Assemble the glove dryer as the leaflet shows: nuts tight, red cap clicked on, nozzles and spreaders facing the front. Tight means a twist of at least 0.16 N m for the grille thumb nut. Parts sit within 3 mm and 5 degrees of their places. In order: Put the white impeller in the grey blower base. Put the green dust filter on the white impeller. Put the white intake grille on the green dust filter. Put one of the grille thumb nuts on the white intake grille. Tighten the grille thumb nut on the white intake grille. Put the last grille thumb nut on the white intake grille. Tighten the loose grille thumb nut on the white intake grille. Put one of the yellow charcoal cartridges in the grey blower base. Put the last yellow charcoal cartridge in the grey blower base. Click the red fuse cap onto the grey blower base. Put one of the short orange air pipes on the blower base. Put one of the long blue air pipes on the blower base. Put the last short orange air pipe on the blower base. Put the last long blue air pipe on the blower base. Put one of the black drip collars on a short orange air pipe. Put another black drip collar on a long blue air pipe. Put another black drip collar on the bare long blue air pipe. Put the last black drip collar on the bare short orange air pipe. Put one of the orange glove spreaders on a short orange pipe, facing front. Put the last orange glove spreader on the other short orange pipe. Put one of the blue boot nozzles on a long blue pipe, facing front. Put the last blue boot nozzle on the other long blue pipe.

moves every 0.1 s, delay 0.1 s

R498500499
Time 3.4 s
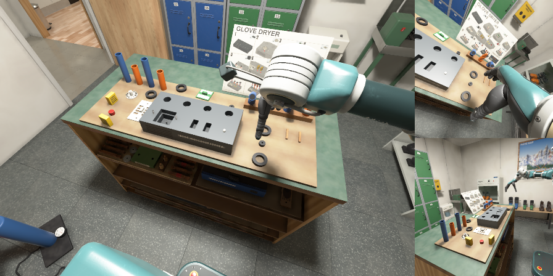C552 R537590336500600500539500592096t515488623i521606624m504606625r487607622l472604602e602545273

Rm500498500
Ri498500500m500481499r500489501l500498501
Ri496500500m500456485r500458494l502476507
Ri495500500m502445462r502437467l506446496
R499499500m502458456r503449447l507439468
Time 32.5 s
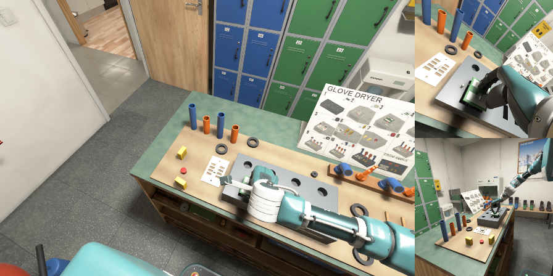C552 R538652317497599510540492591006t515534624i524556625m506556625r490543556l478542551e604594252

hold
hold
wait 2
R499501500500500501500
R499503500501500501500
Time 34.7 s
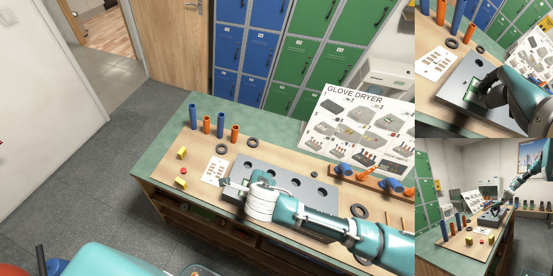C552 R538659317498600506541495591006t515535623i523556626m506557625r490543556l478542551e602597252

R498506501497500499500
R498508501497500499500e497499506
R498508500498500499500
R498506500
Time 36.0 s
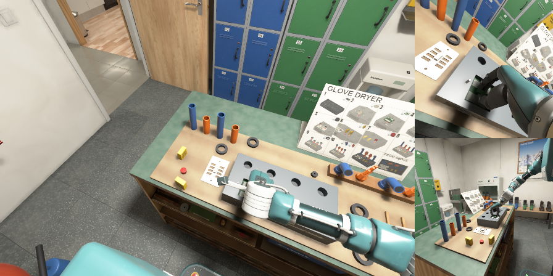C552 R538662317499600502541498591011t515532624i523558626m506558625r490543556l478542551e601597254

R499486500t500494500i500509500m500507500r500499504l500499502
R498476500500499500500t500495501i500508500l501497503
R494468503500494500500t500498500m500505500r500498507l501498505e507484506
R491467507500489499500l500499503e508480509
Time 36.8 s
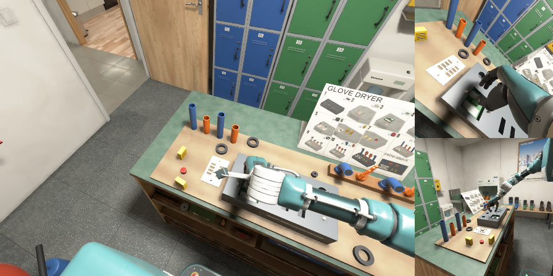C552 R533646322499600502515498599023t515528624i523566625m506566625r490541564l478539557e604588258

R480503518500471500500l501500502e500486510
R480503518500471500500r500499501e498486512
R479504517500471500500e495485515
R479505517500471500500e493482519
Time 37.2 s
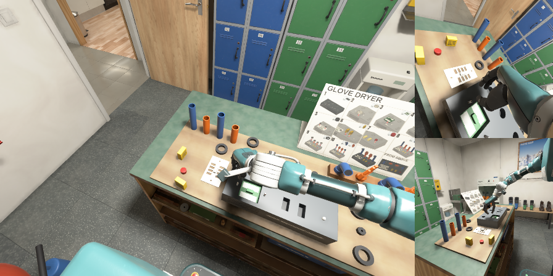C552 R525647329500600501476499597023t515528624i523566626m506566625r490540566l479539559e603582263

R479505517500471501500
R480505518499471501500
R480504518499471500500
R480505517500472500500
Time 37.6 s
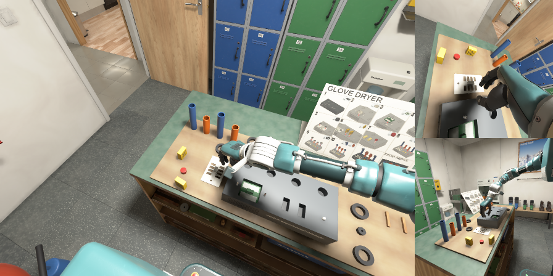C552 R517650336500600499439500579023t515528624i523566626m506566625r490540566l479539560e599574272

R480508517501473500500
R482512516501474500500
R485520513500478500500
R488529509500482501500
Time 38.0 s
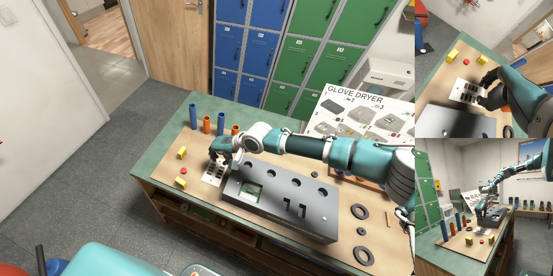C552 R511654343500600500414500551023t515528624i523566626m506566625r490540566l479539560e590568282

R492530504500489501500
R496524501
R498514499
R499507498
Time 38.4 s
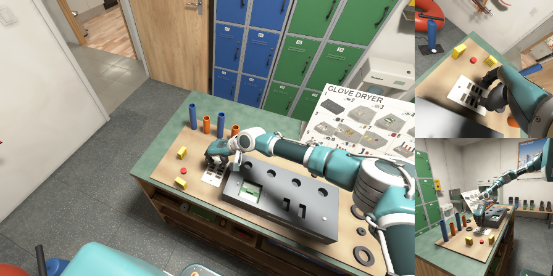C552 R508664345499600499408500540023t515528624i523566626m506566625r490540566l479539560e583581283

hold
R499501500
hold
R498500499
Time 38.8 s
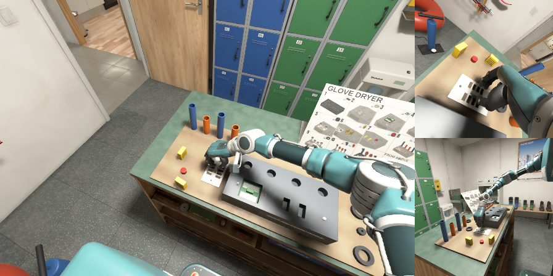C552 R508666345499600500408500540023t515528624i523566626m506566625r490540566l479539560e582582283

hold
hold
hold
R499508499500500499500e495503502
R499517499e492509501
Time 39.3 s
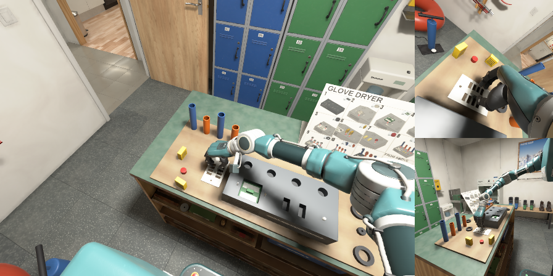C552 R508666345499600500408500540023t515528624i523566626m506566625r490540566l479539560e582582283

R498520499500499499500e491513499
R499516499t500501501i500496500m500498501e493512498
R499509499t500503501i500494500m500496501
R499505499t500504500i500494500m500495500
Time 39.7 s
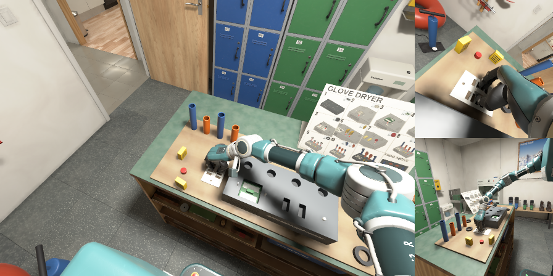C552 R508673344500600500408501539021t515528624i523564626m506565626r490540566l479539560e580586282

R499502499t500506500i500494500m500494500
Rt500506500i500494500m500494500
Ri500499500m500494500
R499500499t500501499i500501499m500494499
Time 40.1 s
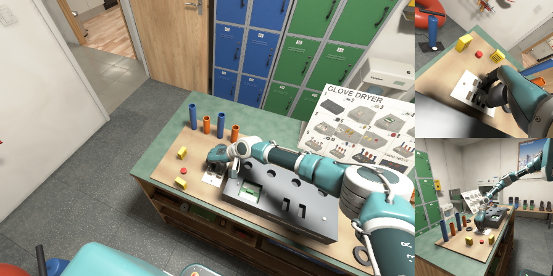C552 R508674344500600500408500539010t515533625i524558626m506559626r490540566l479539560e579587282

Rt500506498i500495498m500497498
Rt501514495i499491497m499494496r500501498l500500498
Rt502521493i498488497m499492496r500500497l500500497
R499492499t502522492m499491495r500500497
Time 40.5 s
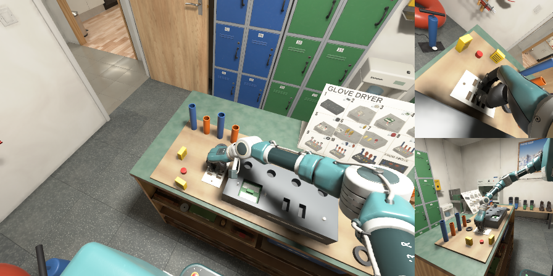C552 R508674344500600500408501539007t515534624i524556625m506557625r490540565l479539559e579587282

R498479500i498489496m500491496r500500497l501500497
R500465498501503500500r500500497
R503455495500508500500r500500497l501501498e520461503
R508455491500513500500r500500497l500500498e522454501
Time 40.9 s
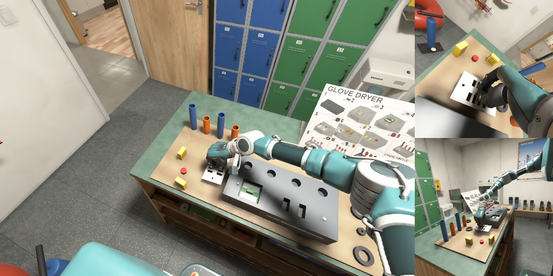C552 R509665344500600500409500542006t514535624i525556626m507557625r490540561l479539555e582582283

R510463488500518500500
R512474484499521500500t504520492i497490496r500501497l500500498e521474490
R514482482499524500500e525499480
R516486482499527500500
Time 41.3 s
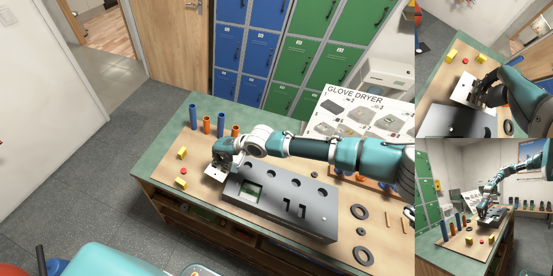C552 R513652340501600500420500560006t514535624i525556626m507557625r490540559l479539553e591565282

R518489481500530500500t503520493i497489496r499501499l500501499
R519490481500531500500
R519493480500531500500
R519494480500531499500r500501499l500501499
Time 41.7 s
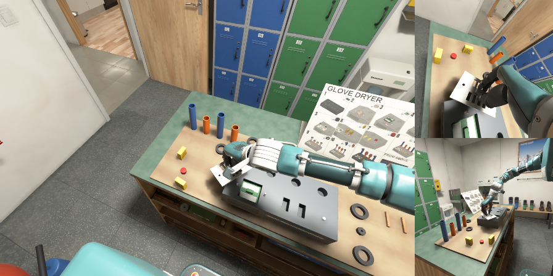C552 R521646332500600500454500589006t515535624i523556626m507557625r490542557l479540552e601572270

R518495480499531499500e508514484
R518494480499531499500e505511488
R519494480499531499500e503510490
R519496480499531499500e502511491
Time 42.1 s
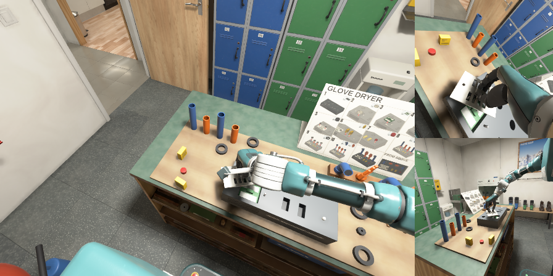C552 R530644324500600500496500600006t515535624i523556626m507557625r490542556l478541551e605578263

R518500481500530499500e500512493
R515506483499525499500e498513495
R509513488499517499500e497513496
R504517494499509499500e498510497
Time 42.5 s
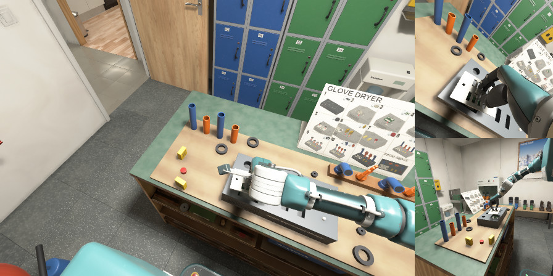C552 R537644317499600500534501594006t515535624i523556626m507557625r490542556l478541551e605583260

R500513497
R499506499
R498502499500500500500
R499501499
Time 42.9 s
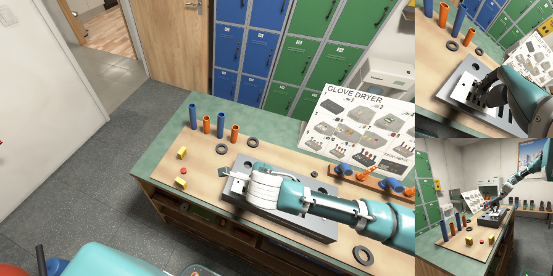C552 R538649316500600499539501592006t515535624i523556626m507557625r490542556l478541551e604586259

hold
hold
hold
R499502500502501501500
R499503500504503501500
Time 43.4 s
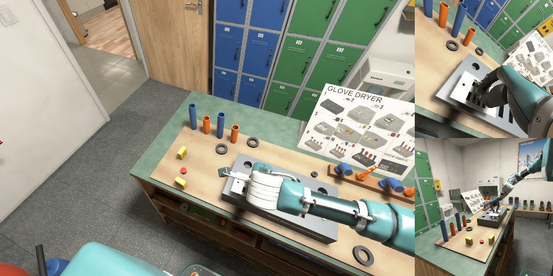C552 R538649316500600500539501592006t515535624i523556626m507557625r490542556l478541551e604587259

R500503499504503501500
R500502499503502501500
R500502500502501501500
hold
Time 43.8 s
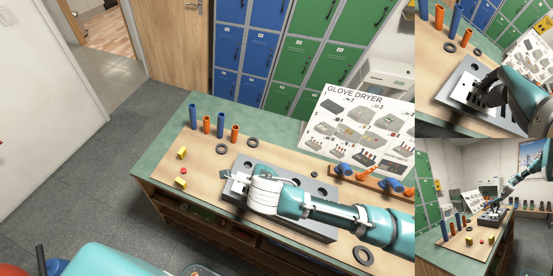C552 R539650317498600504542497591006t515535624i523556626m507557625r490542556l478541551e604588257

R498500500501500500500t504520493i498488495r500501500
hold
hold
hold
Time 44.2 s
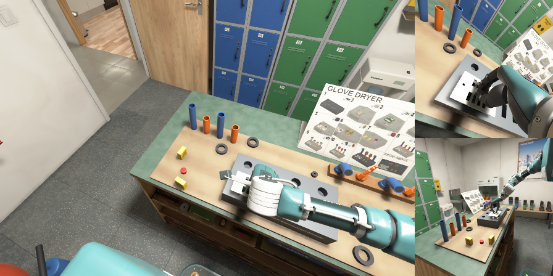C552 R538650317497600505542496591006t515535624i524556626m507557625r490543556l478541551e604589257

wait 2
R498501500
R498502500
R498504499
R499505499
R499505499
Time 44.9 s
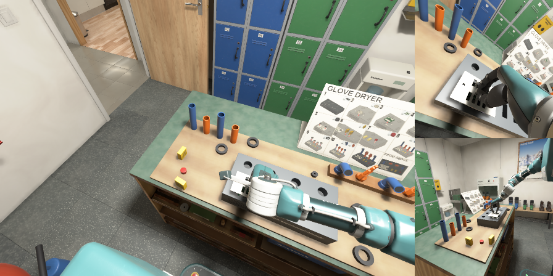C552 R538651317497600505542496591006t515535624i524556626m507557625r490543556l478541551e604589256

R499503500
hold
hold
hold
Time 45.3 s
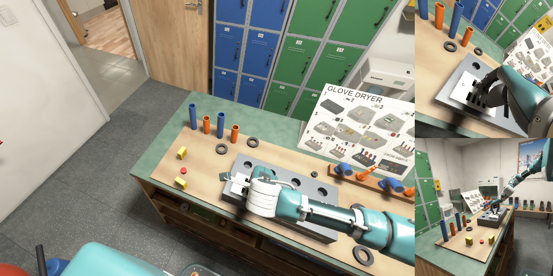C552 R538653317497600505542496591006t515535624i524556626m507557625r490543556l478541551e604590256

R498506499
R499512499
R499511499
hold
hold
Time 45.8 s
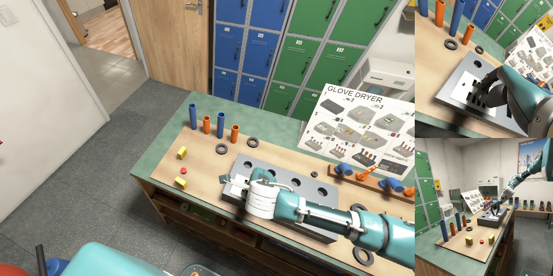C552 R538656317497600505542496591006t515535624i524556626m507557625r490543556l478541551e603592256

Rt503515495i498491496m499494497
Rt501505499i499497499m500498499
R498499500t500499500i500501500m500501500
R498498500t500499500i500501500m500501500
Rt500498500i500502500m500502500
R499496500t500498500i500502500m500502500
